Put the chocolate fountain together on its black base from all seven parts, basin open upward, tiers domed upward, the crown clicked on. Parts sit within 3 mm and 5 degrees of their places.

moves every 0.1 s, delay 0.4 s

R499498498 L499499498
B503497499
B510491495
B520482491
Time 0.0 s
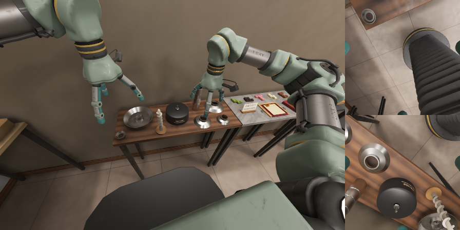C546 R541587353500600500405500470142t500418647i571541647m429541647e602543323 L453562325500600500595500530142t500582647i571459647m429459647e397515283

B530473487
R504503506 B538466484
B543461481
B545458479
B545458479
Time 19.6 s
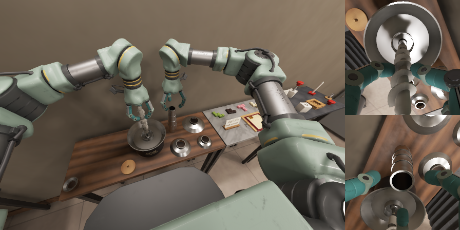C546 R500597361500600500530500404063t500460647i534520647m466520647e567540337 L467590336500600500470500595024t500520646i517490646m483490646e409541298

R500531498t500506500i495497500m505497500 L499517498
R500516498t500506500i495497500m505497500 L499517498
Rt500506500i495497500m505497500 L500514498
Rt500500499i498499500m501500500
Rt500507497i491495496m509495496
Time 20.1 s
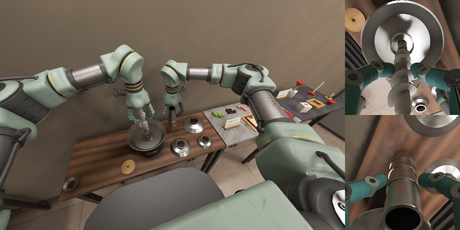C546 R500615361500600500530500404047t500469647i527516647m473516647e567550338 L468595336500600500470500595024t500520646i517490646m483490646e409544298

Rt500515494i482490491m518490491
Rt500520491i476486487m524486487 Lt500482491i479513487m521514487
Rt500520492i478487488
Rt500519492
Rt500518493
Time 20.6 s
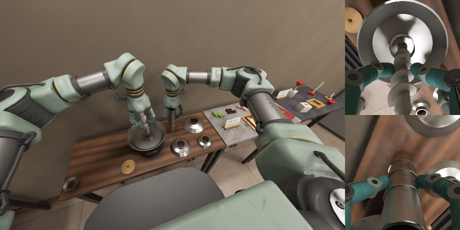C546 R501618361500600500530500404040t500472646i524514647m476514647e567553338 L468599336500600500470500595024t500520646i517490646m483490646e409548298

hold
hold
hold
L499499498
L498499498
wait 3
Lt500486494i484510491m516510491
R499497499 Lt500495498i494503497m506504497
R499488499m522485489 L500498499t500501500i501500500m499500500
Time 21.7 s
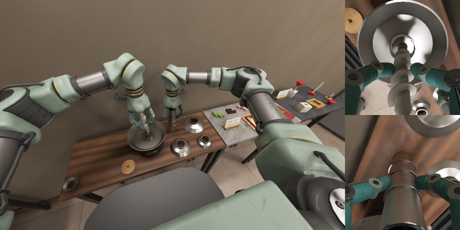C546 R501618361500600500530500404038t500473646i523514646m476514646e567553338 L467599336500600500470500595024t500520646i517490646m483490646e408548298

R499476498 L500496499t500502500i502499500m498499500
R498458497 L500488499t500503500i503499500m498499500
R497443496 L500477498t500504500i503498500m497498500
R495433494 L499460498t500512500i510494500m489494500
R492430492 L498449497t500519500i517490500m483490500
R488430490 L493451494501501500500t500518500i517490500m483491500
R485431487 L486462489t500511500
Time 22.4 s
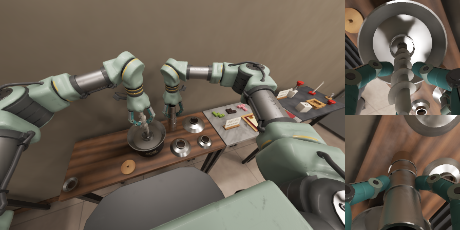C546 R500610361500600500529500404038t500473646i523514646m476513646e567549338 L467597336500600500470500595030t500524646i520489646m480489647e409548298

R481432484 L472484480500502500500
R477434481 L460503472500503500500
R472438478 L452520467500503500500m499499500
R468441475 L449529465500503500500e450528470
R464445471i479486489 L450534464499503500500
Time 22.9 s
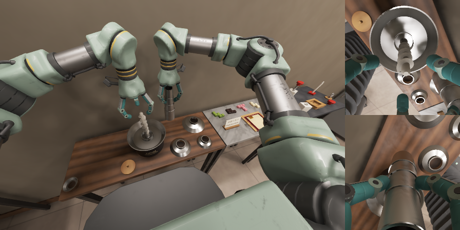C546 R496582358500600500530500404038t500473646i523514646m476513646e563532336 L465581334500600501471499596071t500544647i538478646m462479647e408535296

R462449468 L451536464499503500500
R460454466 L452538465499503500500
R459460466 L452538466500503500500
R464475469e461488488 L452538466500503500500
R471491475 L452538465500503500500
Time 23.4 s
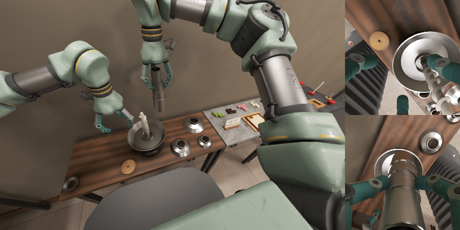C546 R484558349500600500530500404038t500472646i523514646m476513646e553515332 L446590322500600501475499597073t500545647i539478646m461478647e390542285

R482508484 L452538466500503500500
R492517492 L453538466500503500500
R499515497 L453538466500503501500
L454538466500503501500
R502502499 L453538466499503501500
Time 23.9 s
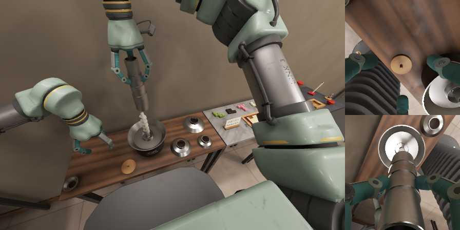C546 R469547337500600500530500404038t500472646i523513646m476513646e537506326 L426606308500600501479499598074t500545647i539478646m461478647e372553267

L453537466500503500500
L453537466500503500500
L455535467500503500500
L462530473
L471522479500502501500
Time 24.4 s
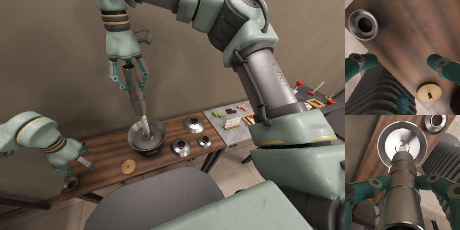C546 R468551336500600500530500404038t500472646i523513646m476513646e536510328 L405623295500600500484500599074t500545647i539478646m461478647e361560243

L483513487
hold
hold
hold
hold
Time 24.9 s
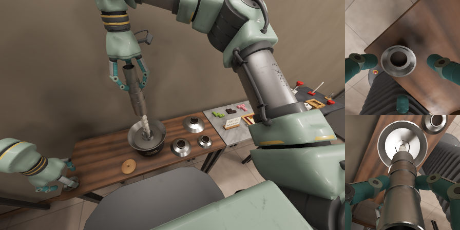C546 R468552336500600500530500404038t500472646i523513646m476513646e536510328 L389636284500600500487500599074t500545647i539478646m461478647e358563223

hold
hold
R503498499t500519492i480485489
L503498500
hold
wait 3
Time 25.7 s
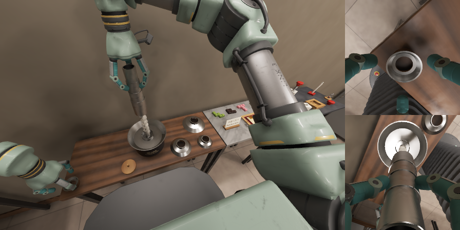C546 R468552336500600500530500404038t500472646i523513646m476513646e536510328 L388637283500600500487500599074t500545647i539478646m461478647e357563221

R502500498501500501500 L501498499
R503502497i479487489
R503509498
R503517498500500501500
R502525499
R501531499
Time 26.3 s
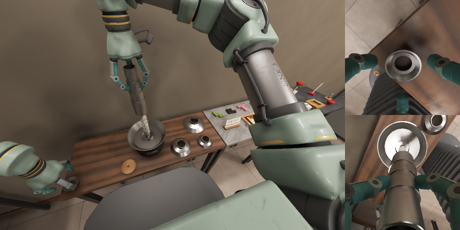C546 R468552336500600500530500404038t500472646i524512646m477514646e536510328 L388637283500600500487500599074t500545647i539478646m461478647e357563221

R501541499
R501549499
R502557499
R502559498m521485488
R502556498
